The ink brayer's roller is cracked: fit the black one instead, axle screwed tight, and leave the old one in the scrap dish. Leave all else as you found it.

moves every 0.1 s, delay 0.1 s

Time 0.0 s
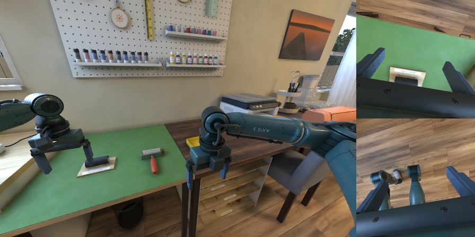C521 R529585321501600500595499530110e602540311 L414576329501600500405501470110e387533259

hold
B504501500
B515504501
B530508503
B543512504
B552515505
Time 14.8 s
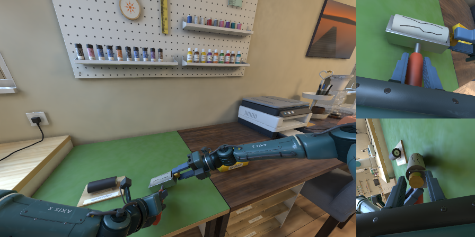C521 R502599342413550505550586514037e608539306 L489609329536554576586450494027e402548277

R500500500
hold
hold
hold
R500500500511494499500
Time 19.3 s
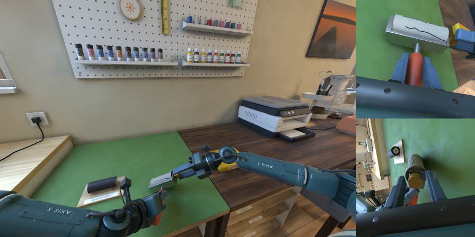C521 R503599342414550506550583524038e613569298 L489609329537553576586450493027e402548277

R500500500452528503500
R500500499450528503500 L500499500
R500499500450528503500
R500500500450529503500
R500500500451529503500
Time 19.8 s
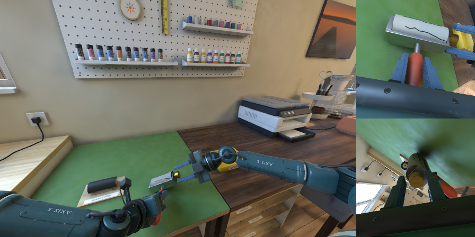C521 R503599342414550505532563429038e613566299 L489610329537553576586450493027e402549277

R500500500451528503500
R500500500450528503500e500491503
R500499500450529503500
R499499500450529503500
R499500499450528503500
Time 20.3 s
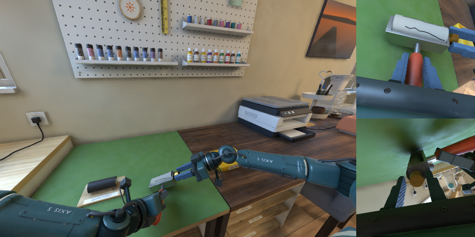C521 R503599342414550506481478404038e613561300 L489609329537553576586450493027e402548277

R500500499451528503500
R500500500451529503500
R500500500450529503500
R500500500450528503500e499488503
R500500500450528503500
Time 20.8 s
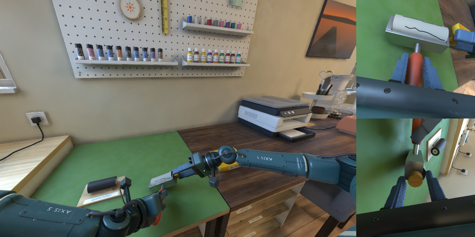C521 R503599342414550505450416480038e613558301 L489609329537553576586450493027e402548277

R500499500451529503500
R500500499451529503500
R500500499450528503500
R499500500450528503500
R499500500450528503500
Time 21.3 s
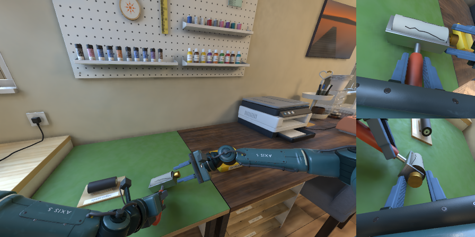C521 R503599342413550505472442577038e613553302 L489610329537553576586450493027e402549277

R500500499450528503500
R501500500451528503500
R500499500451528503500
R499500500450528503500
R499500499450528503500
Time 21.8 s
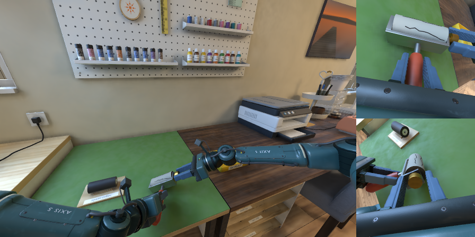C521 R503599342413549505523529593038e611547304 L489610329537553576586450493027e402549277

R500500500450528502500
R500500500450528502500
R500500500454527502500e493484504
R500500499472517502500
R500499499490506501500
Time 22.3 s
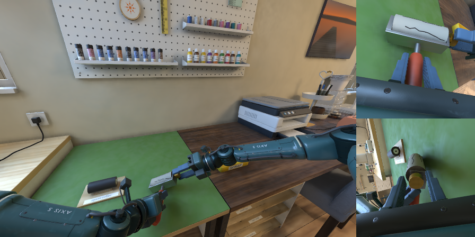C521 R503600342414550506550585518038e608540306 L489610329537553576586450493027e402549277

hold
R500500500
R500500500501499500462
hold
hold
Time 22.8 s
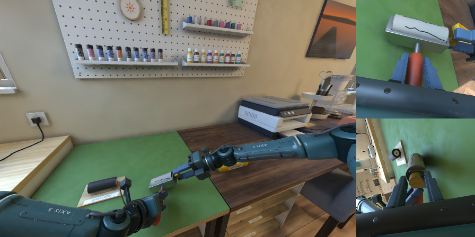C521 R503600342413550505550585514028e608539306 L489610329537553576586450493027e402549277

R500499500500500500500
R500499500503498500500
R500499500521488499500
R500500500539478498500
R500500500548473498500
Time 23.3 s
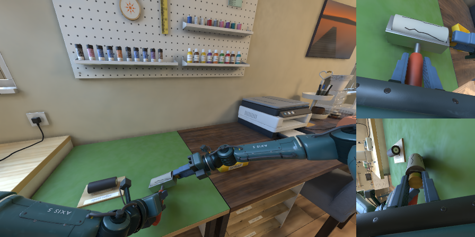C521 R503600342414550506548579538025e608540306 L489610329537553577586450494027e402549277

R500499500550472497500
R500499500550471497500
R500500500549471497500
R501500500549472497500
R501500500549472497500
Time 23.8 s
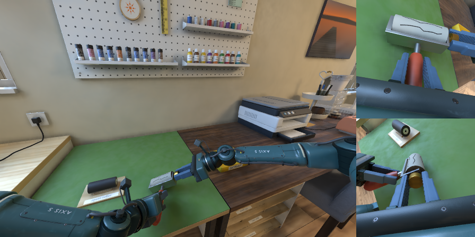C521 R503600342414550506510507599025e611547304 L489610329536553576586450494027e402549277

R501500500550471497500
R501500500549471497500
R501500500549472497500
R501500501550472497500
R501499501550471497500
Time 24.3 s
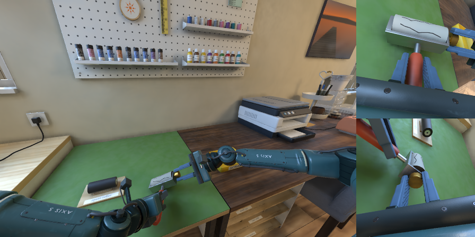C521 R503600342413549506462427557025e613553302 L489610329536553576586450494027e402549277

R501499501549472496500
R501500501550472496500
R501500501550472497500
R501500501550472497500e500505499
R501500501550472497500
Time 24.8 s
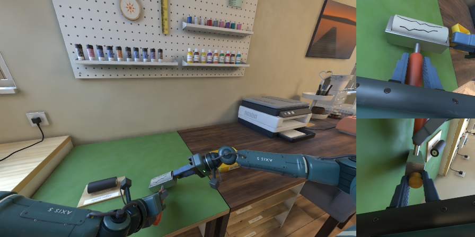C521 R503600342413549505454424455025e613559301 L489610329537553577586450493027e402549277

R501499501550472496500
R501499501549472496500
R501500501549472497500
R501500501550472497500
R501499501550472497500
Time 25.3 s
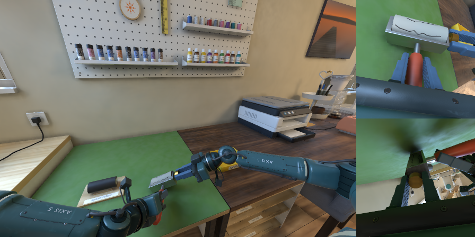C521 R503599342413550505494500400025e614562300 L490609329537553576586450493027e402549277

R500499501550472497500e500504499
R500499501550472497500
R500499500550472497500
R501499500550472497500
R501500500550472496500
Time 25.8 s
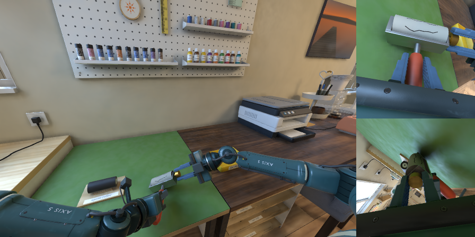C521 R503599342413549506541577450025e614566299 L490609329537553576586450493027e402548277

R501500501550472496500
R501500501546473497500
R501500501529483498500e500500500
hold
hold
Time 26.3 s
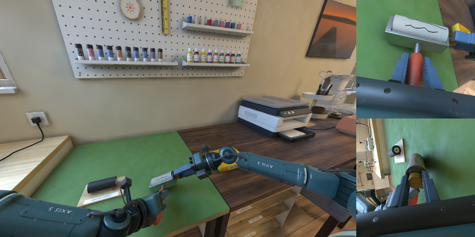C521 R503599342413549505548582531025e613569298 L490609329537553576586450493027e402548277

hold
R501500500500501499513
hold
R500500500
R499500500499500500500
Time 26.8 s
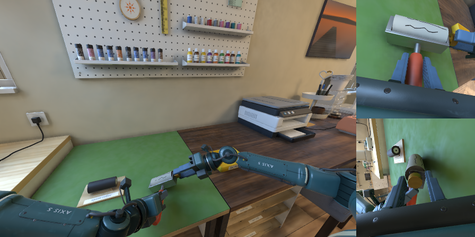C521 R503599342414550506549581531038e614568298 L489609329537553576586450493027e402549277

R500500500488506501500
R500500499469518502500
R500500499455526503500
R499499500451528503500
R500500500450528503500
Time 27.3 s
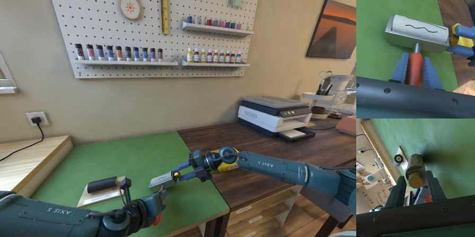C521 R503599342413550506547585475038e614567298 L489609329537553576586450493027e402549277

R500500500450528503500
R500500500450529503500
R499500500450529503500e501491502
R499499500451528504500
R500499500451528504500
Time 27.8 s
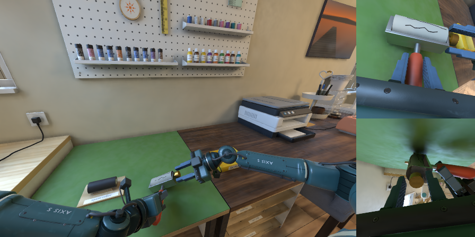C521 R503599342414550505508524403038e613564299 L489609329537553576586450493027e402549277

R500500500450529503500
R500500499450528503500
R500500499450528503500
R500500500450529503500e499489503
R500500500450529503500
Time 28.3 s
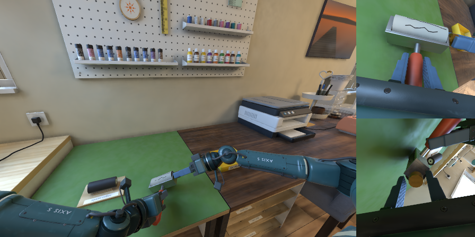C521 R503599342413550505460438433038e614560300 L489609329537553576586450493027e402549277

R500500500451528503500
R500500500450528503500
R500500500450528503500
R500500500450528503500
R500500500450528503500
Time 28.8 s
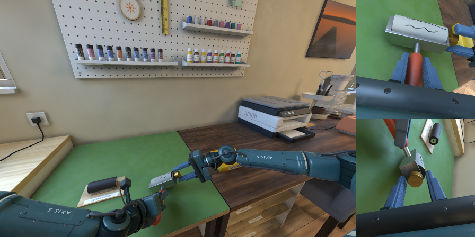C521 R503599342413550505455417533038e613556301 L489610329537553576586450493027e402549277

R499499500451528503500
R499500499451528502500
R500500499450528503500e498486504
R500500500450529503500
R500500500450529503500
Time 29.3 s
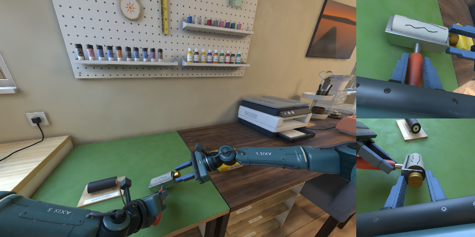C521 R503599342413549505497484599038e612550303 L489609329537553577586450493027e402549277

R499500499450528503500
R500500500451528503500
R500499500451528503500
R500499499450528503500
R499500500450528503500
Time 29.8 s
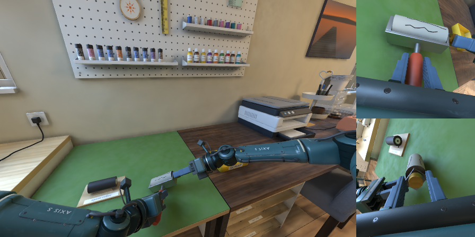C521 R503599342413550506543567561038e610543305 L489609329537553576586450493027e402549277

R499500500462522502500
R500500500482510501500
R500500500495502500500
hold
R500500500
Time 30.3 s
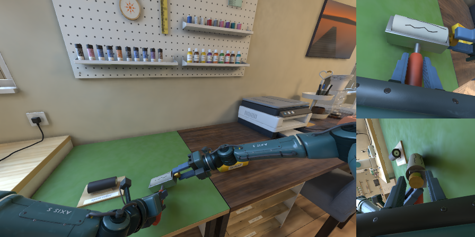C521 R503599342414550505550585513038e608538306 L489609329537553576586450493027e402549277

R501500500501500500462
hold
hold
R499500499
hold
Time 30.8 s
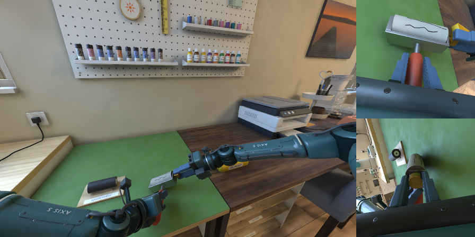C521 R503599342414550506550585514025e608538306 L489609329537553577586450493027e402549277

hold
R500500499511493500500
R500500499531482499500
R500500500544474497500
R500500500549472497500
R500500500549472497500
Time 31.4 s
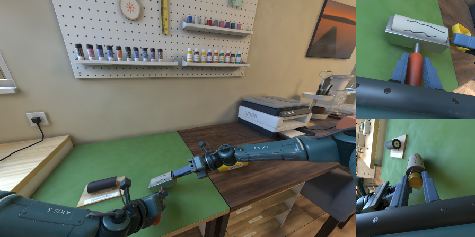C521 R503599342414550506541564564025e609541305 L489609329537553577586450493027e402549277

R500500500549472497500
R500500500550471497500
R501500500550471497500
R501500500549472497500
R501500501549472497500
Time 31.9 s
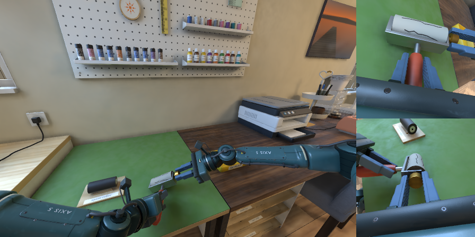C521 R503599342413549505494479598025e612549303 L489609329536553577586450494027e402548277

R501500501550472496500
R501500501550472496500
R501500501550472497500
R501500501550472497500
R501500501550472496500
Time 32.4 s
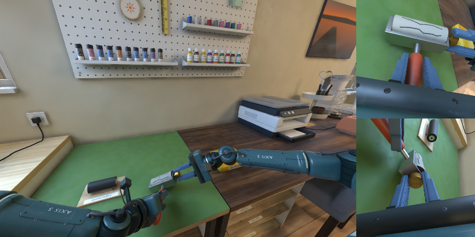C521 R503599342413549506454416528025e613555302 L489609329536553577586450494027e402549277

R501500501550472496500
R501500501549472496500e500505499
R501500501549472496500
R501499501550472496500
R501499501550472497500
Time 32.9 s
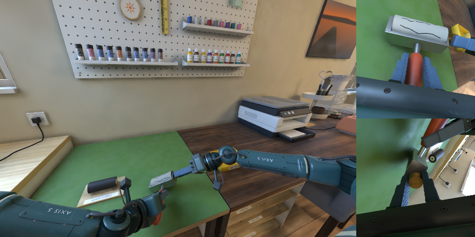C521 R503599342413550505465448422025e614560300 L489609329537552577586449493027e402549277

R500499501550472497500
R500499501550472497500
R500499501550472497500e500504499
R501499501550472497500
R501499501550472496500
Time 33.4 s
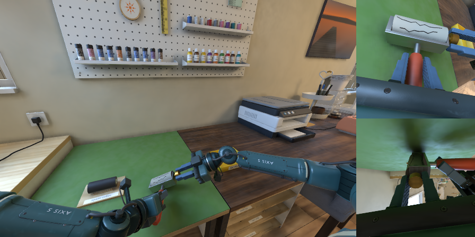C521 R503599342413549505510528404025e614563299 L489609329537552577586450493027e402549276

R501499500550472496500
R501500500550471497500
R500500500550471497500
R500500500550472496500e500504499
R501500500550472496500
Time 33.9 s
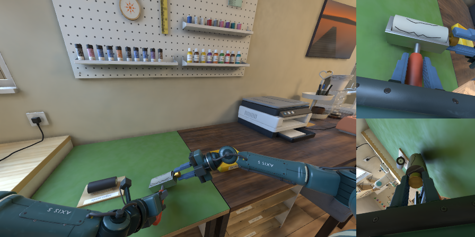C521 R503599342413549505547586480025e614567298 L489609329537553577586450493027e402549277

R501500500539478497500
R501501501519489498500
hold
hold
R501501500500500499513
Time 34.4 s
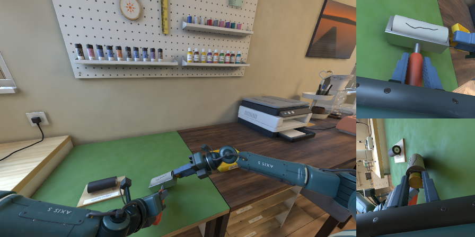C521 R503599342413549505548582531025e613569298 L489609329537553577586450493027e402549277

hold
hold
hold
R500500500496502500500
R500500500479512501500
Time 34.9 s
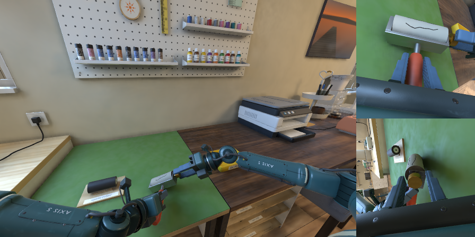C521 R503599342413550505549582531038e613568298 L489609329537553577586450493027e402548277

R500500500460523503500
R500499500452528503500
R499499500450528503500e500491503
R499500499450528503500
R500500500450529503500
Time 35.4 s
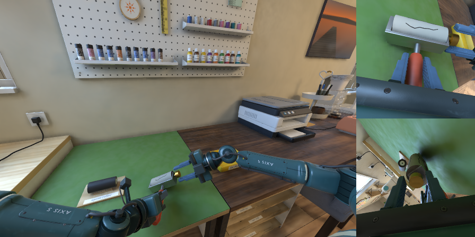C521 R503599342413550505540574446038e614566299 L489609329537553577586450493027e402549277

R500500500450529503500
R500500500451528503500
R500500500451528503500
R500500500450529503500e500492502
R500500500450529503500
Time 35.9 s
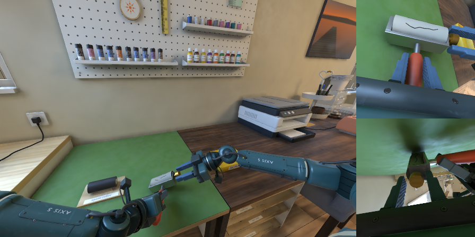C521 R503599342414550505492496400038e614563300 L489609329537553577586450493027e402549277

R500500500451528503500
R500500500450528503500
R500500500450529503500e500490502
R499500500450529503500
R500499499451529503500
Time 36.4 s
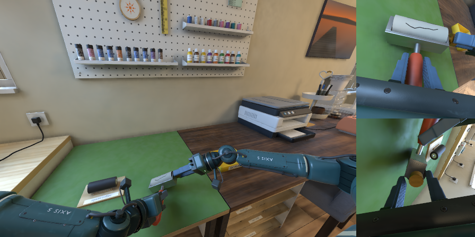C521 R503599342414550505452422460038e613559301 L489610329537553577586450493027e402549277

R500500500451528503500
R500500500450528503500
R499500500450528503500
R500500500451529503500
R500500500450529503500e497487504
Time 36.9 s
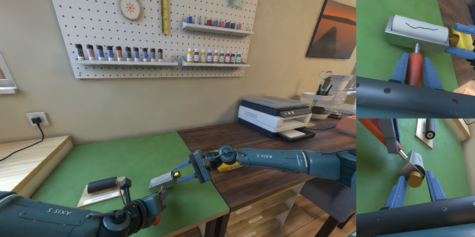C521 R503599342413550505463430561038e613554302 L489610329537553577586450493027e402549277

R500500499450528503500
R499499500451528503500
R499500499450528503500
R500500500450528503500
R500500500450528503500
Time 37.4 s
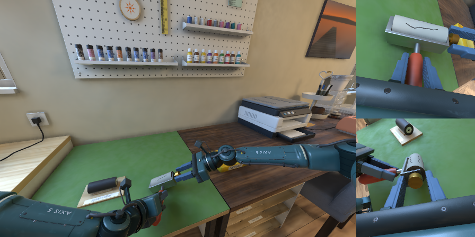C521 R503599342413550505513512598038e612548303 L489610329537553577586450493027e402549277

R500500500451528503500
R500500500451528503500
R500500499450528503500
R500500499454526502500
R499500500471516501500
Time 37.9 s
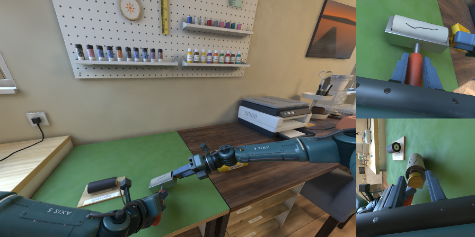C521 R503599342413550505548581533038e610542305 L489610329537553577586450493027e402549277

hold
R500500500499501500500
hold
hold
R500500500500500500462
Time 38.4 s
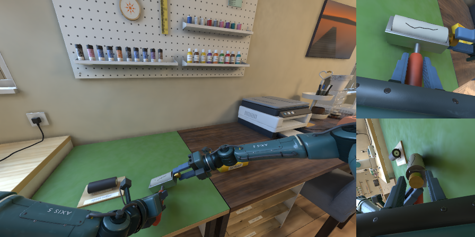C521 R503599342414550506550585514038e608538306 L489610329537553577586450493027e402549277

hold
hold
hold
R500500500504498500500
R500500500521488499500
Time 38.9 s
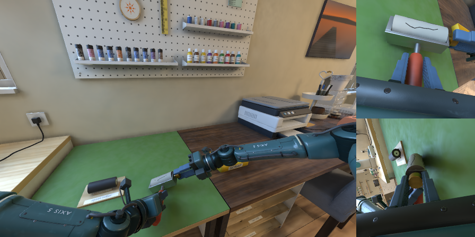C521 R503599342414550506550585514025e608538306 L489610329537553577586450493027e402549277

R500500500539477498500
R500500500548472497500
R501500500549472497500
R501500500549472497500
R501500500550471497500
